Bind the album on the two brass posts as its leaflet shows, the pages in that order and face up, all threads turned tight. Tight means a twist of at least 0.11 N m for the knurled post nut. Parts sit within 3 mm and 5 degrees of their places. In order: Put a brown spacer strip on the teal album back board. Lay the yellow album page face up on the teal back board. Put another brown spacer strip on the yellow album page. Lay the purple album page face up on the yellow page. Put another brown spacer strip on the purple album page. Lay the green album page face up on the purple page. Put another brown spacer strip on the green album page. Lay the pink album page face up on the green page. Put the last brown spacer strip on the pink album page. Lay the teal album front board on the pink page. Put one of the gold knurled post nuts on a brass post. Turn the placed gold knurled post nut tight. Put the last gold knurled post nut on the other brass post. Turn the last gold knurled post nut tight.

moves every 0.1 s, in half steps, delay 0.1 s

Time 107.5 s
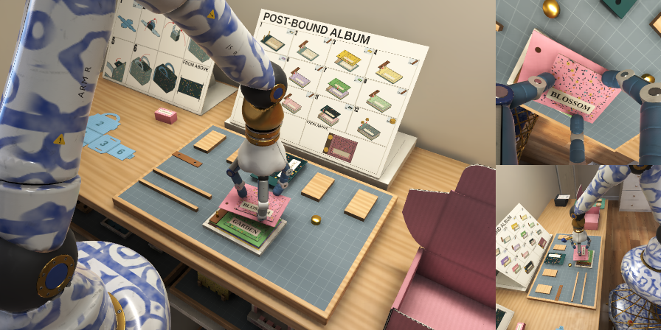C538 R503638398500600501587501452064t500461646i535518646m463519646e460516363

R506500473500510500500
R502500485
R500500496497500501500
hold
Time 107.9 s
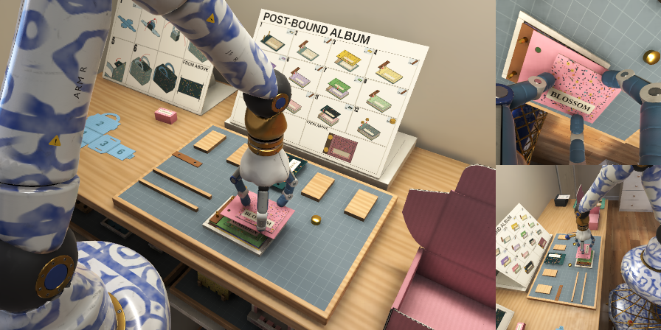C538 R504638393500600501583501445064t500461646i535518646m463519646e460515361

hold
R497500501500500500500
R495500502
R492500502500502500500
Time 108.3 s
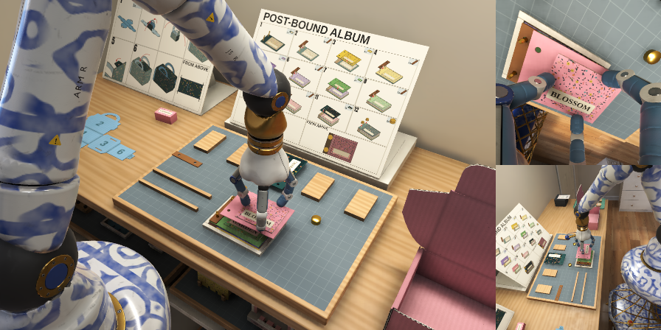C538 R504638393500600500583500445064t500461646i535518646m463519646e460515361

R491500504
R491500504500502500500
R489500503
R489500503500502500500
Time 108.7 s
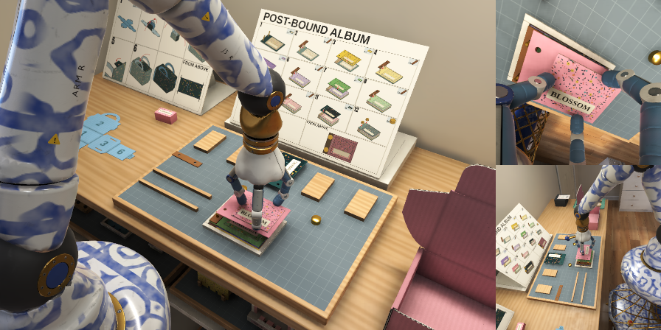C538 R502638394500600500582500443064t500461646i535518646m463519646e459515361

R489500503
R489500503502502501500
R490500501
R492500502500502500500
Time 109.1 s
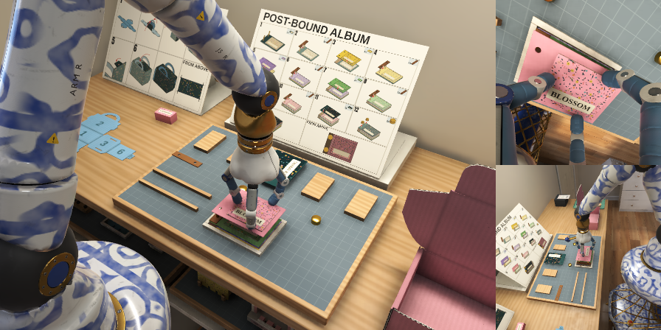C538 R500638395499600500582501442064t500461646i535518646m463519646e458514361

R494502503
R494506503500502500500
R496510500
R498510499
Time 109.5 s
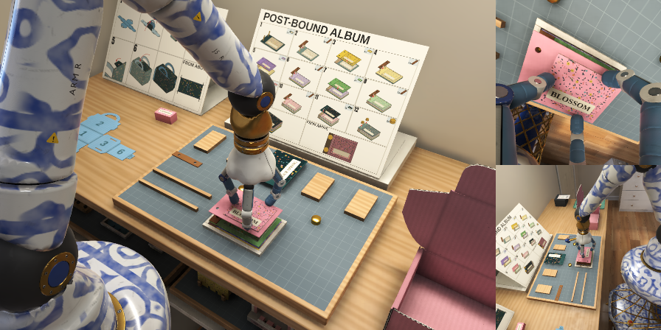C538 R498639395500600500581501441064t500461646i535518646m463519646e457515362

R500510500
R500510500
R500510500
R500510500
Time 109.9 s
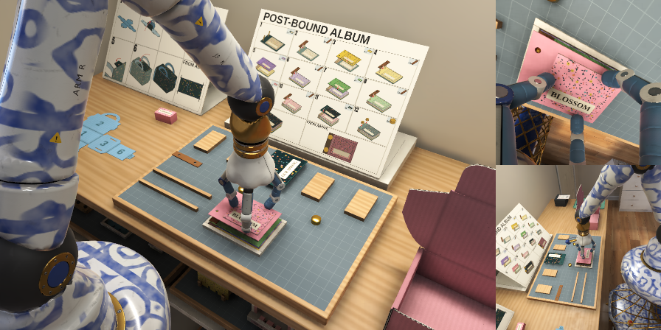C538 R498642395499600500581501441064t500461646i535518646m463519646e458516363

hold
hold
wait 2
R501500498
hold
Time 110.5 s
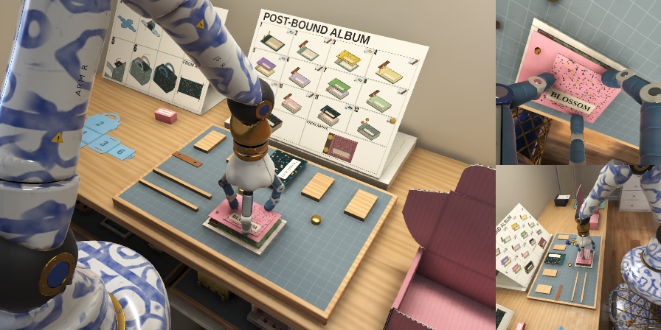C538 R498642395499600500581501441064t500461646i535518646m463519646e458516364

hold
R500502500
R500508500
R500510500
R500510500
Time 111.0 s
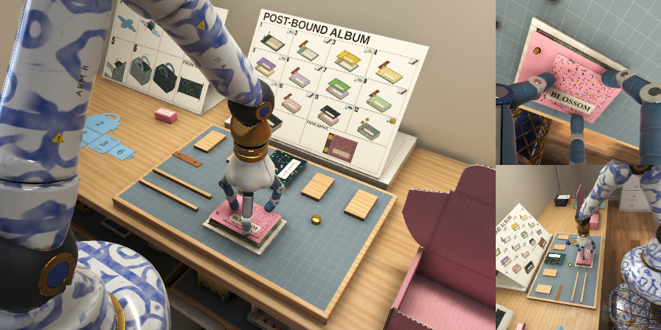C538 R498643395499600500581501441064t500461646i535518646m463519646e459516364

R500508500
R500500500
hold
hold
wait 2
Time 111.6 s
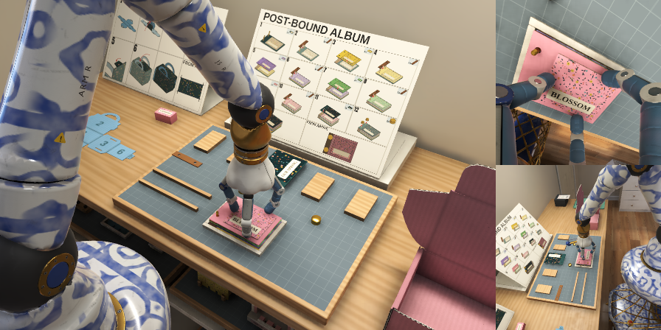C538 R498644395499600500581501441064t500461646i535518646m463519646e459517365

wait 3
Rt500501500i494499499m507498499
R500498500t500496500i500503500m501501500
Rt500492500i505506500m497504500
Ri506506500m496505500
hold
Ri502501500m498501500
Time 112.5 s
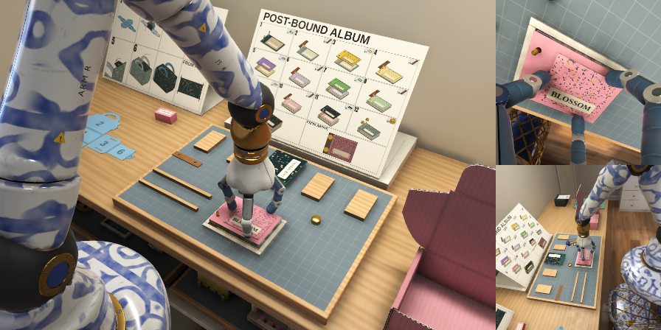C538 R498644395499600500581501441074t500455646i539522646m461522646e459517364

hold
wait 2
R500496500
R500488500
R500480500
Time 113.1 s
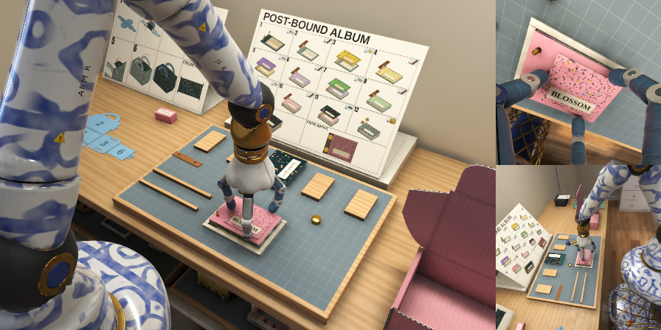C538 R498643395499600500581501441078t500453646i541523646m459523646e459517364

R500476500
R500474500
R500482500
R500494500
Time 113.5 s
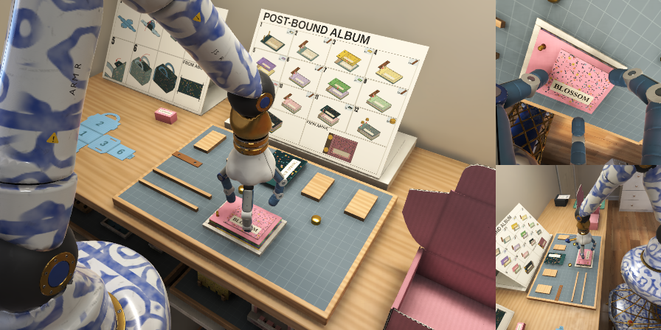C538 R498638395500600500581501441078t500453646i541523646m459523646e457514362

hold
hold
R498490503500506500500t500502500i498499500m502499500
R492480509500516500500t500508500i493496500m507496500
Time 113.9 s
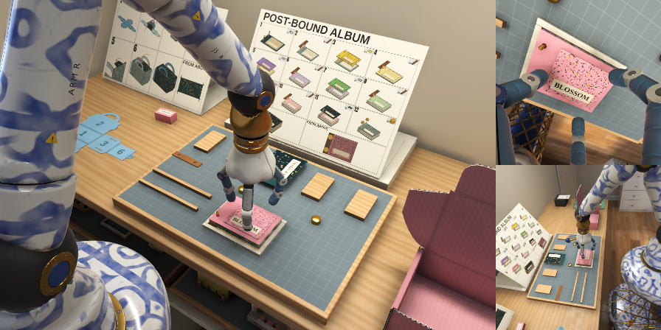C538 R498638395499600500581501441077t500453646i541523646m459523646e457514361

R480480528500530500500t500512500i490494500m510494500
R466486545500540500500t500512500i490494500m510494500
R454496561500550500500t500511500i490494500m510494500
R447500571500558500500t500511500i490494500m510494500
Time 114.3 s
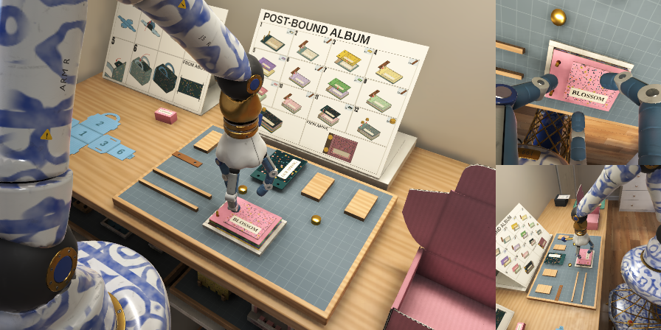C538 R493634402500600500564500423053t500467646i531517646m469517647e452514362

R444502576500562500500t500501500i498499500m503499500
R442502575502562501500t500505499i493496498m507496498
R444504576502562501500t500503500i496498500m504498500
R445504574500560500500t500502500i497499500m503499500
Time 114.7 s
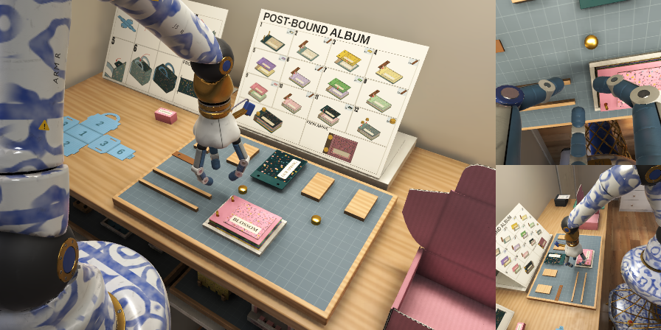C538 R479635420500600500518500402034t500475646i522512646m478512646e441518373

R445504574501560498500t500504499i494497498m506497498
R443502573503560499500t500500501i499500500m501500500
R443502573502562501500t500503499i497498499m503498499
R446506573502562501500t500498501i503501502m497501502e443544541
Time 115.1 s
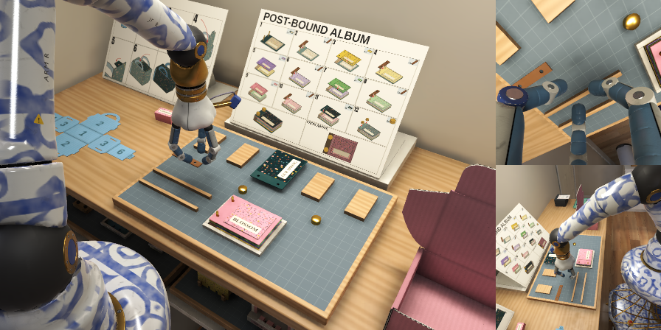C538 R468636434501600500479500402029t500476646i519511645m481511645e433523379

R454522561502554501500t500499500i502501501e435556546
R464534548502544501500t500499501m498501501e424572547
R478534531502528501500e438564537
R488528516503512499500e466540520
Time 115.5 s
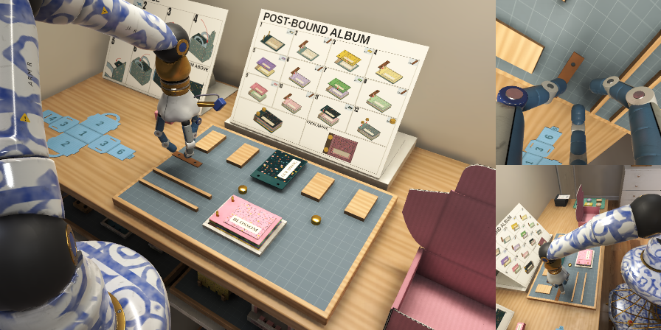C538 R459641446500600499445499417032t500476646i521512646m479512647e419535388

R497516505
R500506500500500500500
hold
hold
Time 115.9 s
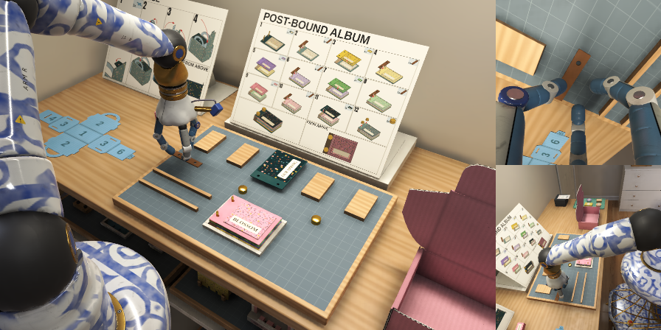C538 R458644447500600500442500418032t500476647i521512646m479512647e415541391

hold
R503504499
R503508499e492512507
R503510499e486518508
R502512501e490516506
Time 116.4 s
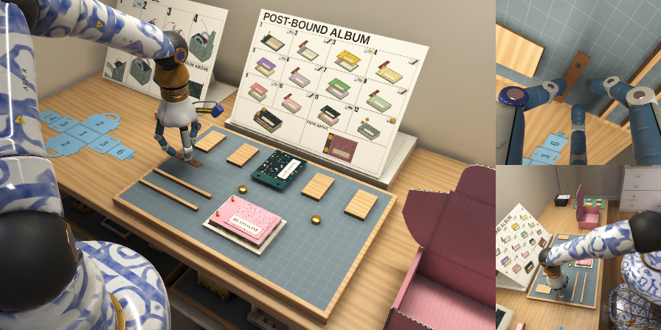C538 R458645447500600500442500418032t500476647i521512646m479512647e414542392

R502512501
R500510500
R500510500
R500510500
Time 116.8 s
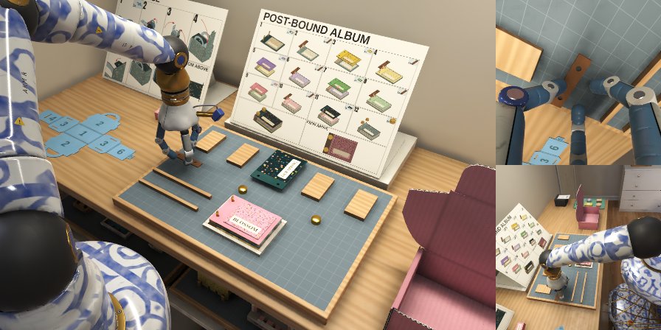C538 R458647447500600500442500418032t500476647i521512646m479512647e413544393

R500512500
R500510500
R501510498500502500500
R501510498
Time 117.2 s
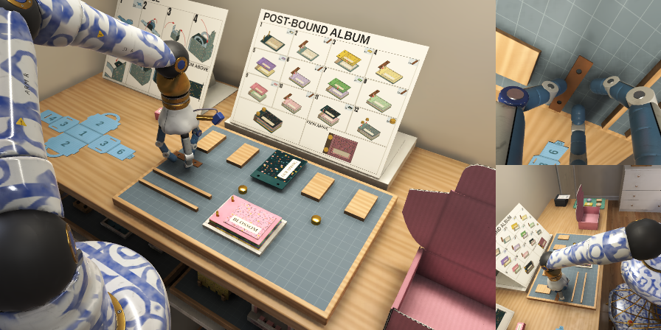C538 R458650447500600500442500418032t500476647i521512646m479512647e413545394

hold
R500500500
Rt500499500
hold
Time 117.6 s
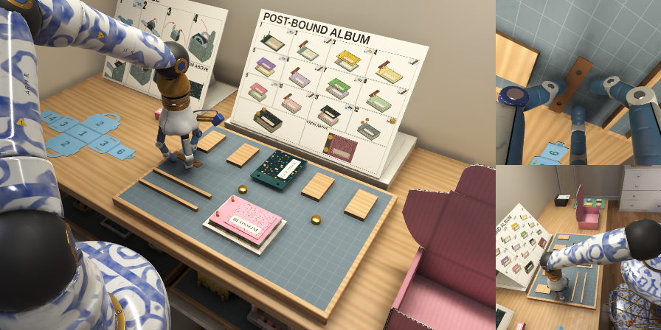C538 R458650447500600500442500419032t500476647i521512646m479512646e414546394

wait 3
Rt500501500m501500500
Rt500505500i496498500m504498500
hold
R501500498t500505500m504498500
Rt500505500i496498500m504498500
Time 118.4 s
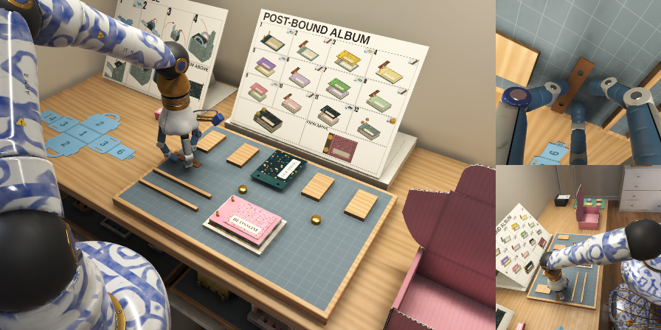C538 R458650447500600500442500419025t500479647i518510646m482510647e414546394

Rt500505500i496498500m504498500
R500500500t500505500i496498500m504497500
Rt500505500i496498500m505497500
R500500500t500506500i496498500m505497500
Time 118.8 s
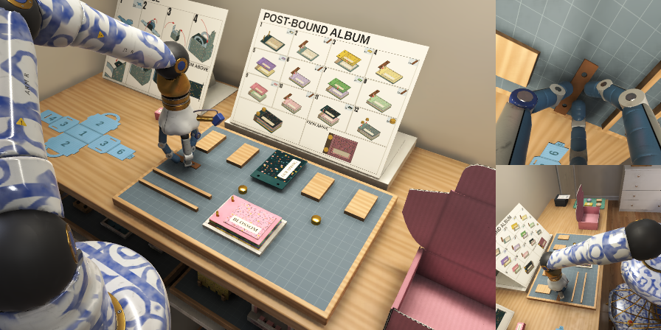C538 R458650447500600500442500419016t500484647i514508646m486509647e414546394

Rt500506499i496497500m506496499
Rt500501500i500499500m506495499
R500502500m506495498
R500500500m507494498
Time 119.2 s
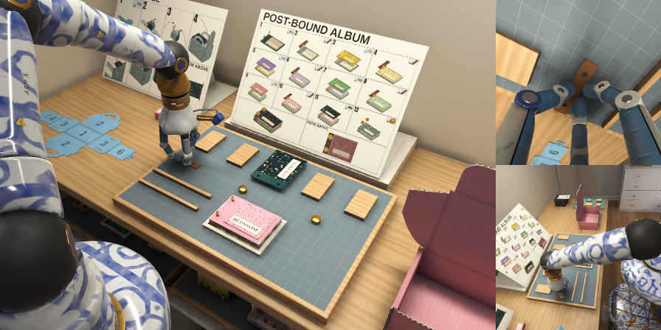C538 R458650447500600500442500419011t500487648i512508647m490508648e413545394

Rt500504498i497497498m504495497
Rt500507497i493495497m507493495
Rt500508496i492495496m507493494
hold
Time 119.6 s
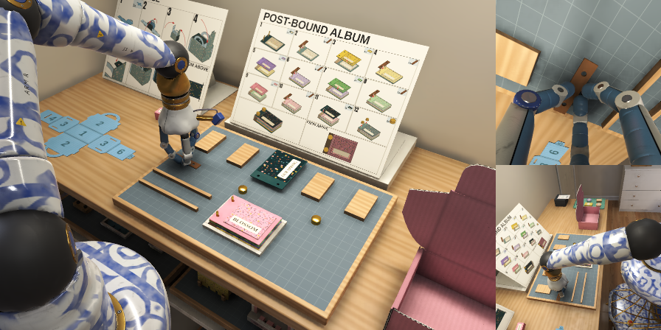C538 R458650447500600500442500419008t500486648i509507646m494507647e413545394

hold
hold
R500490500
R500480500500496500500
